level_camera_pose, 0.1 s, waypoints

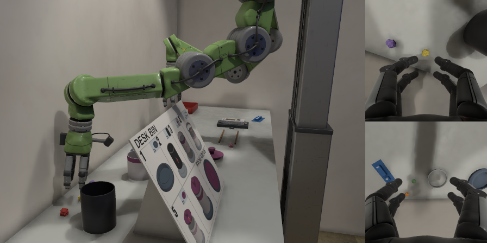R -41 300 1495, 0 100 0, -22 0 -97, 98, tips 18 -57 147, 18 57 147, -18 57 147, -18 -57 147. L -290 400 852, -13 99 -2, 17 1 -99, 33, tips 18 24 146, 18 -24 147, -18 -24 147, -18 24 147. Base. Camera 465, 0 26 97, 100 -2 0
R490575624500600500478500403098t500500500i500500500m500500500r500500500 L428600463487599498517501401033t500500500i500500500m500500500r500500500 B500500500

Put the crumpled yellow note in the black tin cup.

Rt500501500i500501500m500501500 L427602463486599499513500401033
